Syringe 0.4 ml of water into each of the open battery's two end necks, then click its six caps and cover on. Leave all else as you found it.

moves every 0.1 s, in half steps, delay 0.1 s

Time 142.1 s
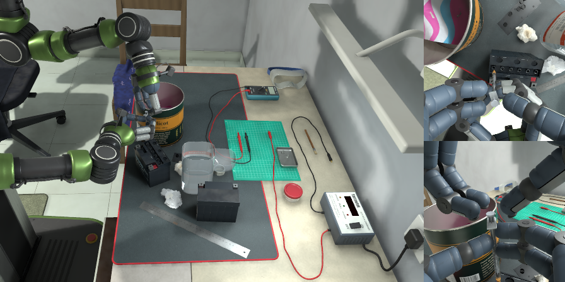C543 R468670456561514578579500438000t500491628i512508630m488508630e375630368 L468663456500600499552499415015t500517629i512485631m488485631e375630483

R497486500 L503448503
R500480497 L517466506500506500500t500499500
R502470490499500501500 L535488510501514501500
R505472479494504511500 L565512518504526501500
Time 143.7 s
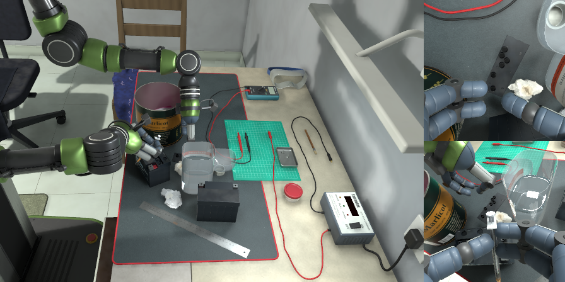C543 R475671429554568550551522417000t500491628i512508630m488508630e369629368 L497695464500600500515500401014t500516629i512485631m488485631e408627482

R517530439482530539500 L497528503
R518532441484532538500
R518534441485532539500
R518536441487534538500
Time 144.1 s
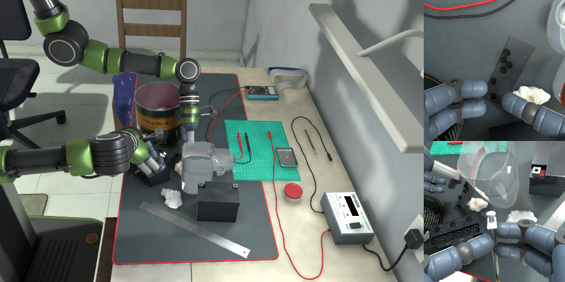C543 R478677418544582536532523408000t500491628i512508630m488508630e372630370 L497700464500600500515500401014t500516629i512485631m488485631e409627482

R518538441485534537500
R516540442487536535500
R518542444487536535500
R516542445488538534500
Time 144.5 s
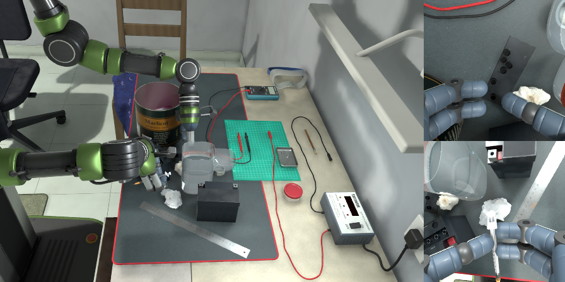C543 R481683409532592522509520403000t500491628i512508630m488508630e377630371 L497700464500600500515500401014t500516629i512485631m488485631e409627482

R518544444488538534500
R515546444490540532500
R518546444490540532500
R515548444491540531500
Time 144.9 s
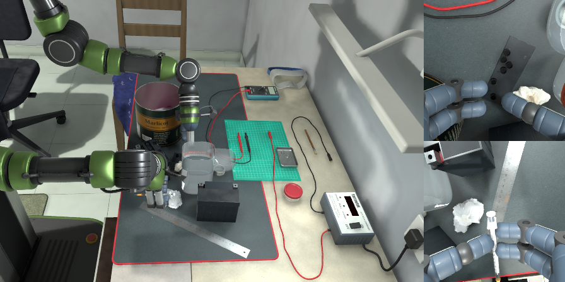C543 R484690399517598511485514402000t500491628i512508630m488508630e384630371 L497700464500600500515500401014t500516629i512485631m488485631e408627482

R516548445490540530500
R514546451491540528500
R513546459491538525500
R510554468493528518500
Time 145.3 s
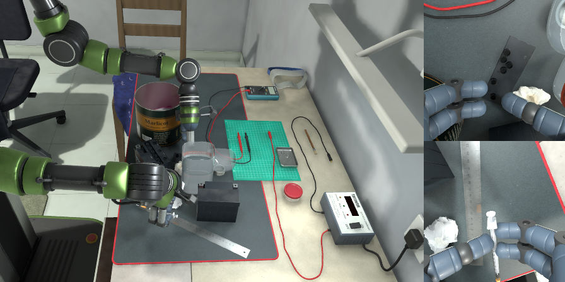C543 R486698390502600504463505407000t500491628i512508630m488508630e391630371 L497700464500600500515500401014t500516629i512485631m488485631e408627482

R506564475
R503564486
R499558493
R499546499500502500500
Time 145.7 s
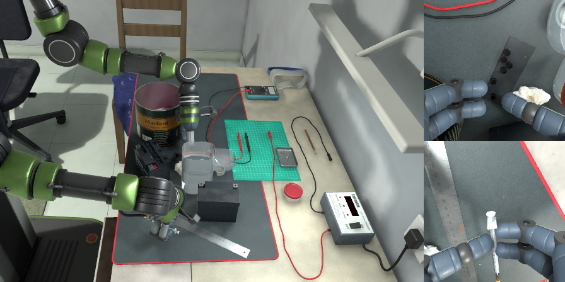C543 R487708386496600502454500411000t500491628i512508630m488508630e396629371 L497700464500600500515500401014t500516629i512485631m488485631e408627482

R497536500
R497524503
hold
hold
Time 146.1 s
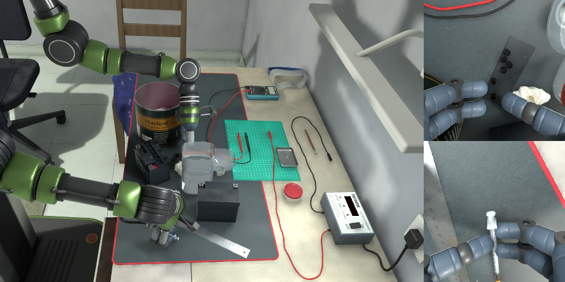C543 R487714386496600502453500412000t500491628i512508630m488508630e399629371 L497700464500600500515500401014t500516629i512485631m488485631e408627482

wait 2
Rt500505497i500495497m500495497
Rt500501500i500499500m500499500
Rt500498500i500501500m500501500
Rt500497500i500503500m500503500
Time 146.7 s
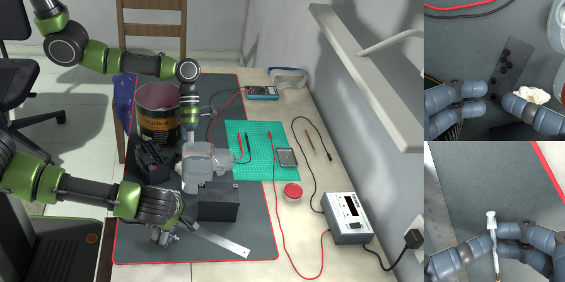C543 R487714386496600502453500412002t500490628i512509631m488508631e399629371 L497700464500600500515500401014t500516629i512485631m488485631e408627482

Rt500496499i500504499m500504499
Rt500492500i500509500m500509500
Rt500492501i500509500m500509500
hold
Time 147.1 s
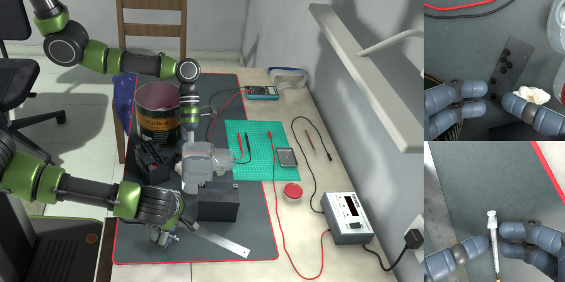C543 R487714386496600502453500412014t500484628i512515630m488514630e399629371 L497700464500600500515500401014t500516629i512485631m488485631e408627482

Rt500497501m500504500
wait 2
Rt500499500
R497498497
R493498490
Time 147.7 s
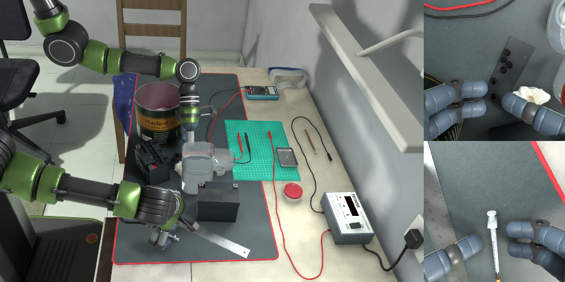C543 R487714386496600502453500412024t500479629i512520630m488520630e399629371 L497700464500600500515500401014t500516629i512485631m488485631e408627482

R489498486
R488498484
R488496484
R489492483
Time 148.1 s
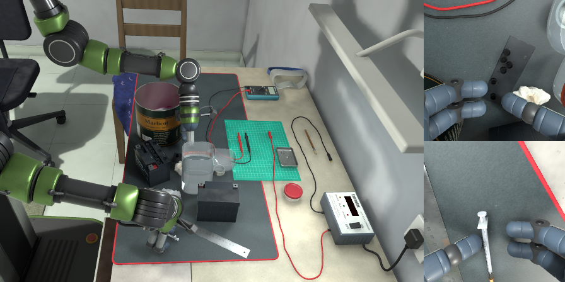C543 R486714384496600502453500412024t500479629i512520630m488520630e398629371 L497700464500600500515500401014t500516629i512485631m488485631e408627482

R492482489t500505500i500495500m500495500
R493466496499500499500
R493448507497500497500t500501500i500499500m500499500
R493428518496500496500t500502499i500498499m500498499
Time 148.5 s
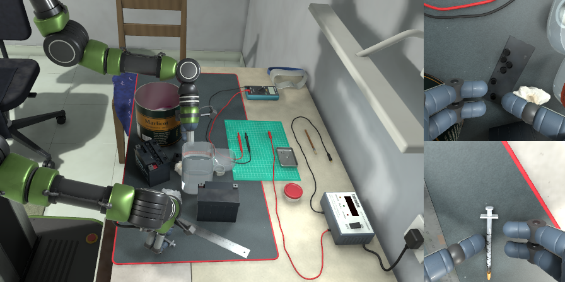C543 R485711382497600502453500412017t500483629i512516630m488516630e396629371 L497700464500600500515500401014t500516629i512485631m488485631e408627482

R491422525496500496500t500500501i500500501m500500501
R494428525497500494500t500503499i500498499m500498499
R494446520t500503498i500498499m500498499
R497468514t500504498i500497499m500497499
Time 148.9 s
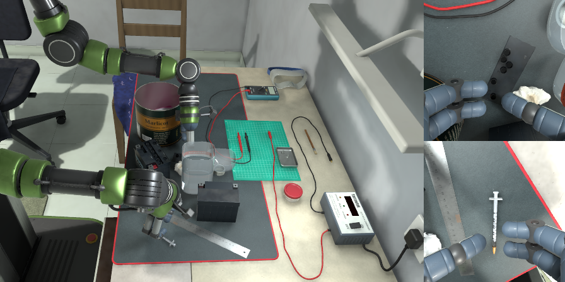C543 R484699385499600500453500412015t500484629i512516630m488516630e390630371 L497700464500600500515500401014t500516629i512485631m488485631e408627482

R497484508499500499500t500500501i500500501m500500501
hold
Rt500498502i500501501
hold
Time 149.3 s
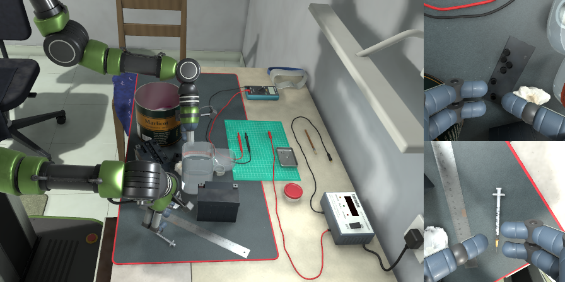C543 R484696386500600500453500412013t500485629i512515631m488515631e389630371 L497700464500600500515500401014t500516629i512485631m488485631e408627482

hold
L497516500500506500500
L496532501500512500500
L496548501500520500500
L496554501500522500500
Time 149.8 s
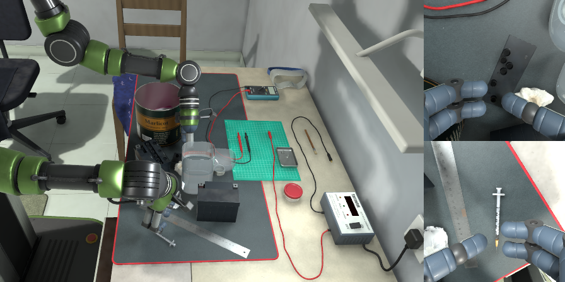C543 R484696386500600500453500412014t500484630i512515631m488515631e389630371 L497703464500600500512500401014t500516629i512485631m488485631e409627482

L496550501
L496540501500510500500
L499530501
L497524503
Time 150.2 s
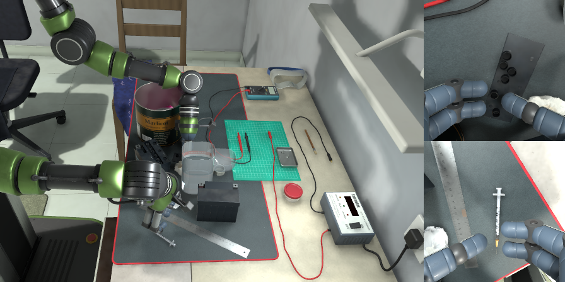C543 R484696386500600500453500412014t500484630i512515631m488515631e389630371 L497711464500600500503500400014t500516629i512485631m488485631e414625482

L499516501
hold
hold
hold
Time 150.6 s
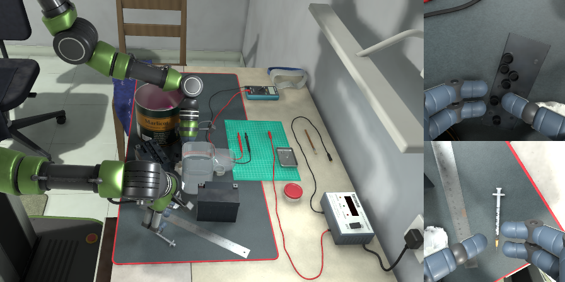C543 R484696386500600500453500412014t500484630i512515631m488515631e389630371 L497713464500600500502500400014t500516629i512485631m488485631e415625482

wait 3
L497502503
hold
hold
L499502501
hold
L497504500
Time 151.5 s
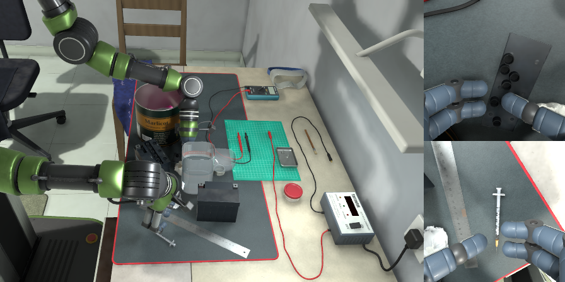C543 R484696386500600500453500412014t500484630i512515631m488515631e389630371 L497714464500600500502500400014t500516629i512485631m488485631e415625482

hold
Lt500501501
R499500501 L497502503
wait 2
L497498503
L497496503t500502502
L497496503
L497494503
hold
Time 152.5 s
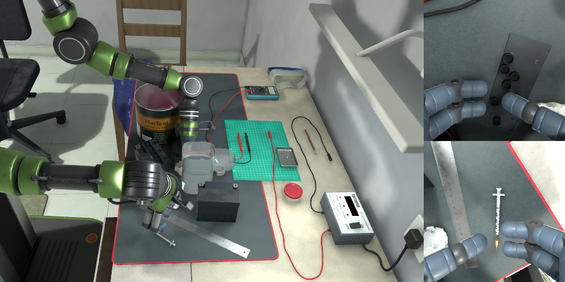C543 R484697386500600500453500412014t500484630i512515631m488515631e389630371 L497714464500600500502500400014t500516630i512485631m488485631e415625482

Lt500500499
Lt500499499
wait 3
Lt500495500i500504500m500504500
Li500505500m500505500
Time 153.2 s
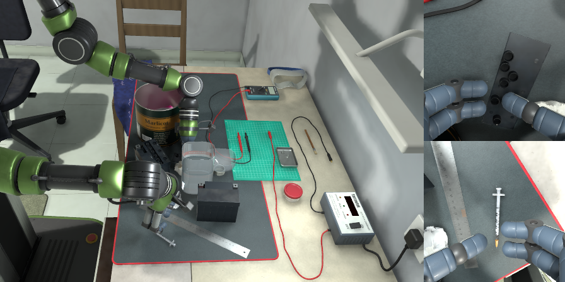C543 R484697386500600500453500412014t500484630i512515631m488515631e389630371 L496713464500600500502500400014t500516630i512485631m488485631e415625482

L499500501t500495500i500505500m500505500
Lt500495500i500505500m500505500
Lt500495500i500505500m500505500
Lt500495500i500505500m500505500
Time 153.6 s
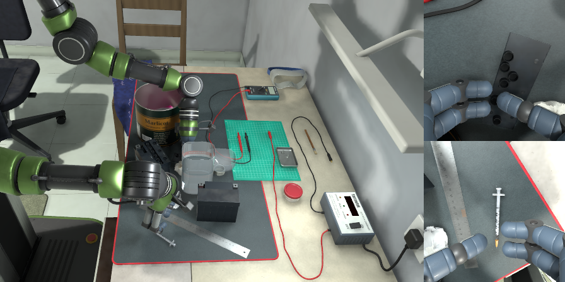C543 R484697386500600500453500412014t500484630i512515631m488515631e389630371 L497713464500600500502500400003t500511630i512490631m488490631e415625482

Lt500499499i500500499m500501499
L499500501t500498498i500500499m500502498
Lt500497497i500501499m500503497
Lt500498498i500500499
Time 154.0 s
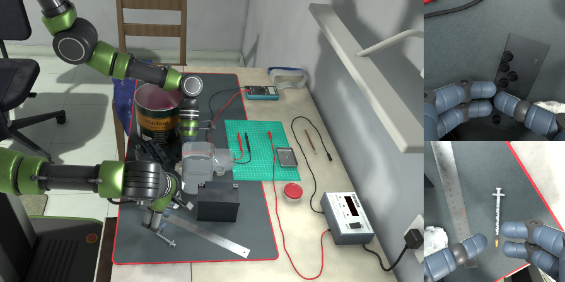C543 R484697386500600500453500412014t500484630i512515631m488515631e389630371 L497713464500600500502500400000t500508630i512493630m488491631e415625482

Lt500498499i500501500m500503499
hold
hold
hold
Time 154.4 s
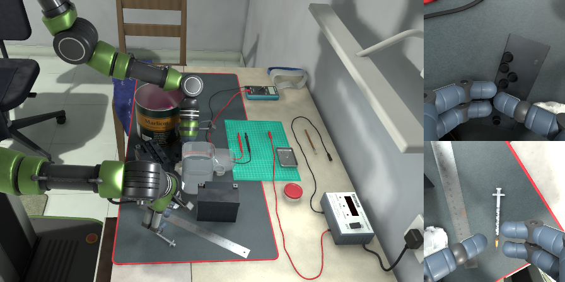C543 R484697386500600500453500412014t500484630i512515631m488515631e389630371 L497713464500600500502500400000t500508629i512493630m488491631e415625482

hold
hold
R498494507499494496500 L497490503
R498490513499488493500 L497480503
R501482521496478487500 L497472503
